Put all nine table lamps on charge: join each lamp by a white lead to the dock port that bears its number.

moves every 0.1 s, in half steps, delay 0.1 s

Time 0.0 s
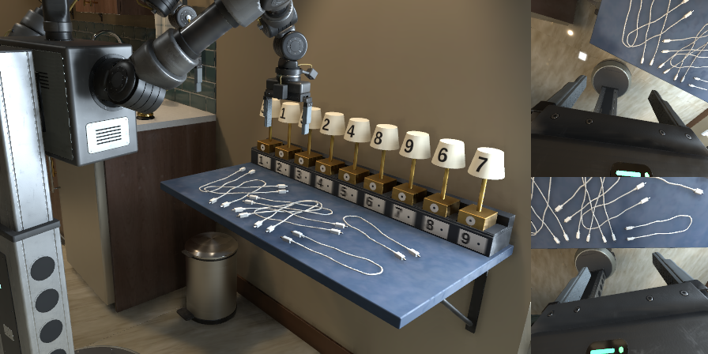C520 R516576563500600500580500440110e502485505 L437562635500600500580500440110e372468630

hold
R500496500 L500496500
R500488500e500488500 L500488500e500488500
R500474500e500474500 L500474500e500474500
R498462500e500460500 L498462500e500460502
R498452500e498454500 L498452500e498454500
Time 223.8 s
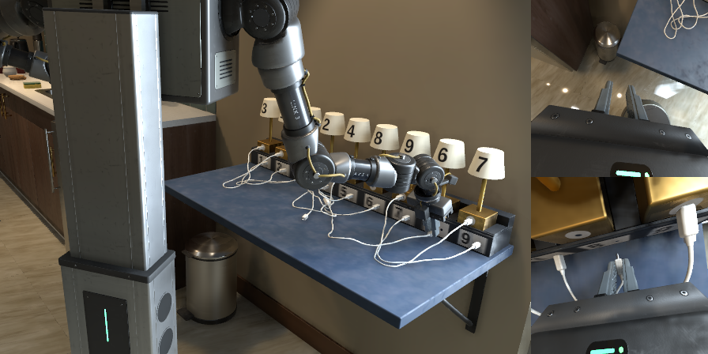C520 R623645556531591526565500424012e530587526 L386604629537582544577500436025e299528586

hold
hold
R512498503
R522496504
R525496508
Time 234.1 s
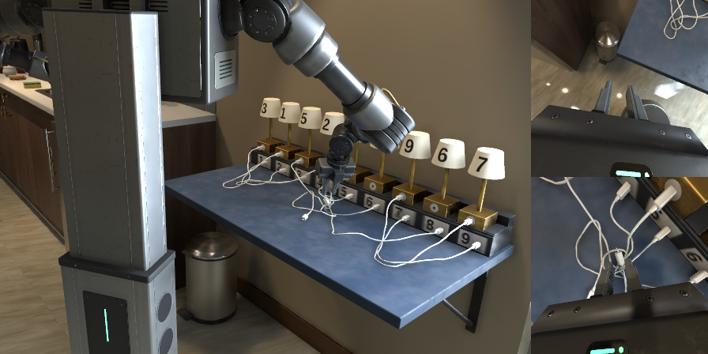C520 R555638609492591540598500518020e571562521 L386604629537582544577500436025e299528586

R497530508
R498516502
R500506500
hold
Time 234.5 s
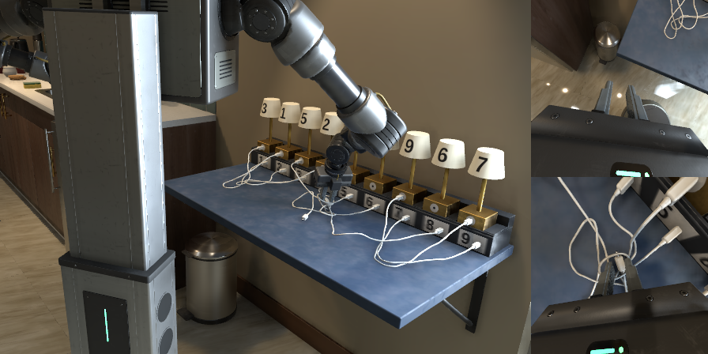C520 R554645611493591540598500518020e568565523 L386604629537582544577500436025e299528586

hold
hold
hold
R500502498
R502504498500500500490
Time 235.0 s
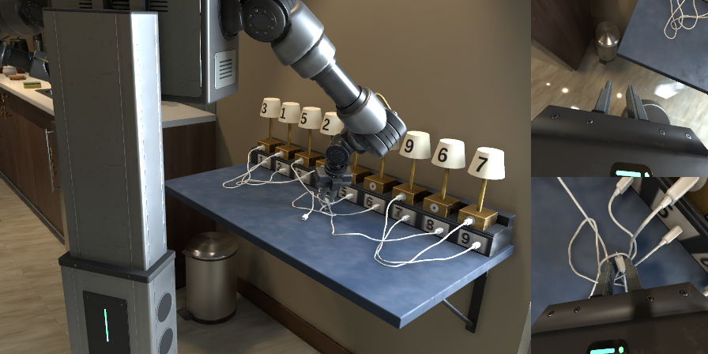C520 R554645611493591540598500518020e567565523 L386604629537582544577500436025e299528586

R502504498500500500490
R500502500500500500490
R498500500500500500487
hold
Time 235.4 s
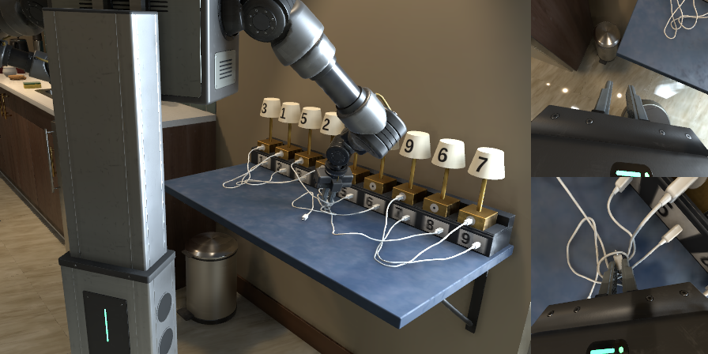C520 R554646610493591540598500518010e567565522 L386604629537582544577500436025e299528586

R500500500
hold
hold
hold
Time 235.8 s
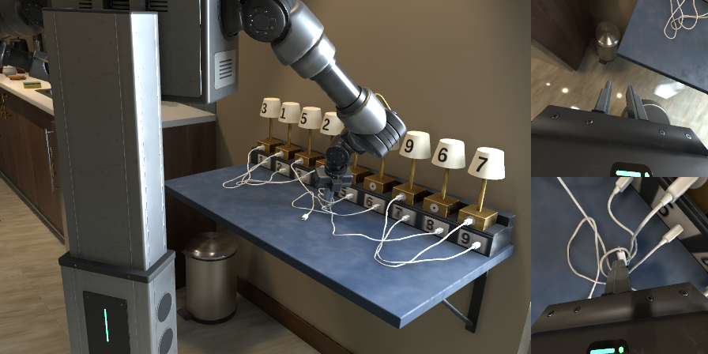C520 R554646610493591540598500518000e567565522 L386604629537582544577500436025e299528586

hold
R500500500500500500521
hold
hold
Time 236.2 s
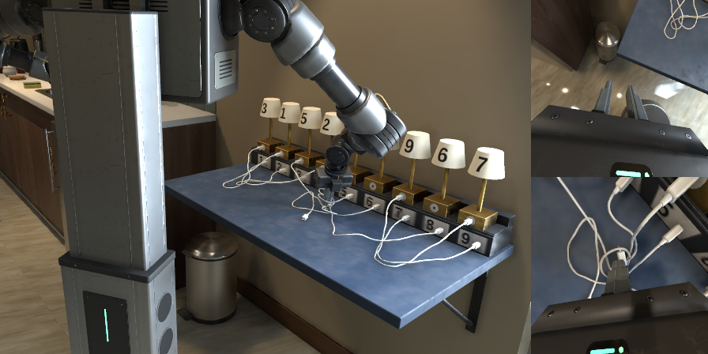C520 R554646610493591540598500518006e567565523 L386604629537582544577500436025e299528586

hold
hold
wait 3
R498502504
R495506508
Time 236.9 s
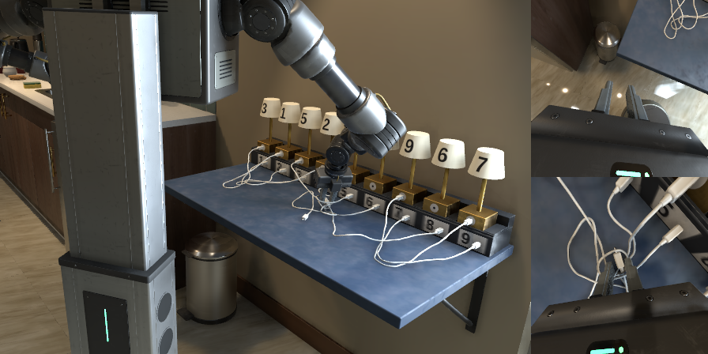C520 R554646610493591540598500518021e567565523 L386604629537582544577500436025e299528586

R495510510
R498512506
hold
hold
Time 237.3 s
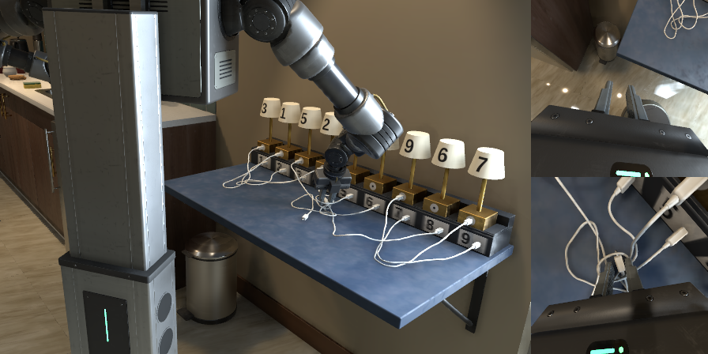C520 R553648612493591540598500518021e566566524 L386604629537582544577500436025e299528586

hold
hold
R500500500500500500490
R500500500500500500490
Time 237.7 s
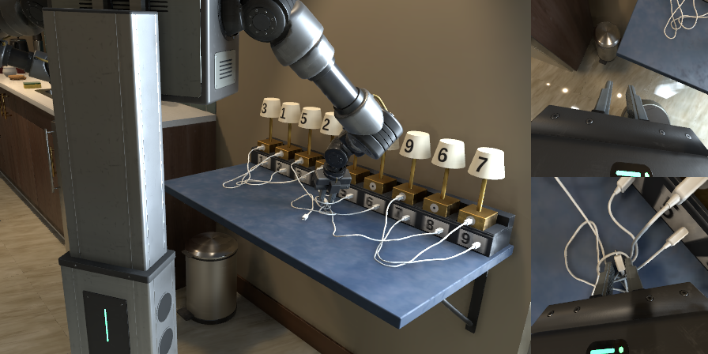C520 R553648612493591540598500518020e566566524 L386604629537582544577500436025e299528586

R500500500500500500490
R500500500500500500494
R500500500500500500494
R500500500500500500494
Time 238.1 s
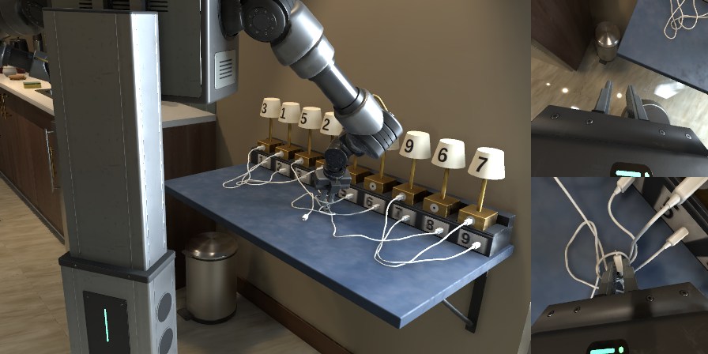C520 R553648612493591540598500518012e566566524 L386604629537582544577500436025e299528586

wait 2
R500478496494502500500
R501460490488508499500
R503456486484518497500
R501470482484528499500
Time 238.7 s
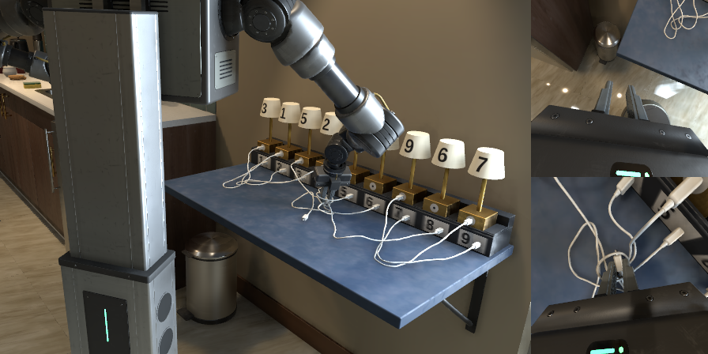C520 R554644611494593537599500516012e567565525 L386604629537582544577500436025e299528586

R500478480484534499500
R502480480486538501500
R500482478486536501500
R500482476484536503500
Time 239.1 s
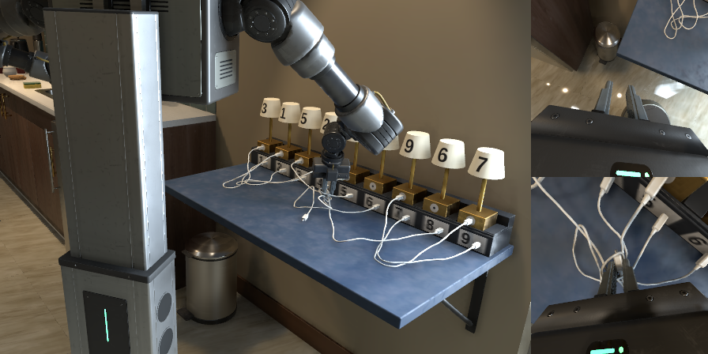C520 R555639608502596528600500492012e566564528 L386605629537582544577500436025e299528586

R496482474484536503500
R496482472484538505500e498488530
R500482478486534503500e508478531
R503486482488528503500e512474527
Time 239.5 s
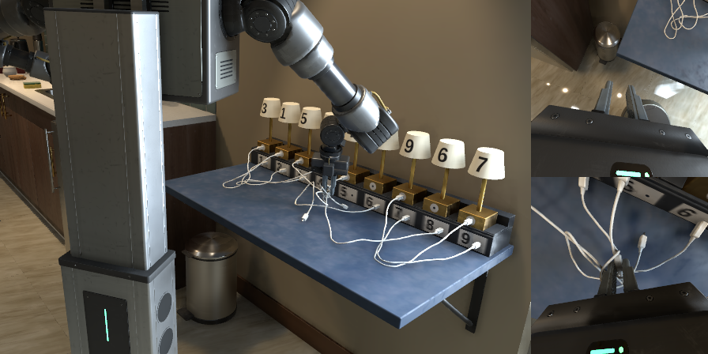C520 R554635604506598518595500468012e566562533 L386604629537582544577500436025e299528586

R503494488492516503500e507484517
hold
hold
R500498494498500500500
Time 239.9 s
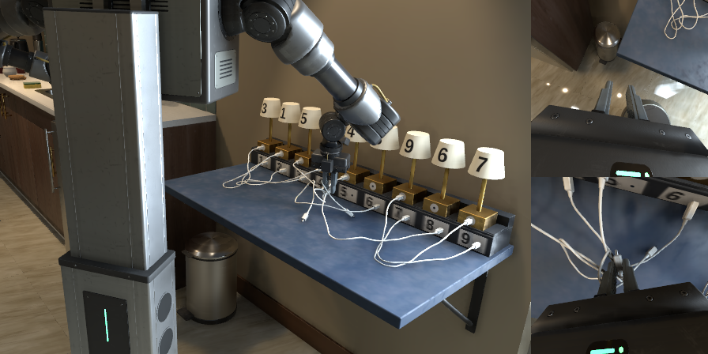C520 R555634603506599513591500458012e567560535 L386605629537582544577500436025e299528586

hold
hold
hold
hold
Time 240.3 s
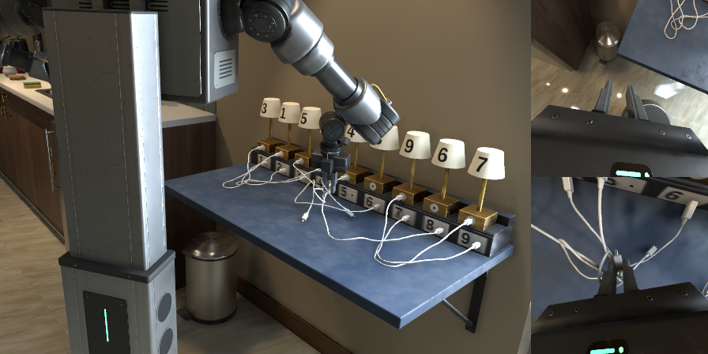C520 R555634603506599513591500458012e567560535 L386605629537582544577500436025e299528586

hold
hold
hold
hold
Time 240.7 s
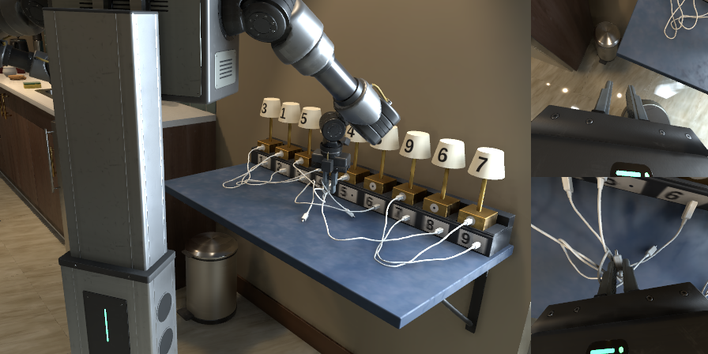C520 R555634603506599513591500458012e567560535 L386604629537582544577500436025e299528586

hold
hold
R500502500506510496500e507498491
R502504506515520491500e512500481
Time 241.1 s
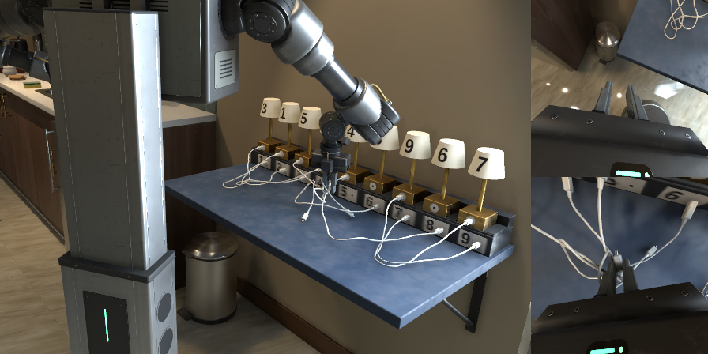C520 R555634603506599513591500458012e567560535 L386605629537582544577500436025e299528586

R503506512521528488500
R503506516523530486500
R503506516523532484500
R503506516521532484500
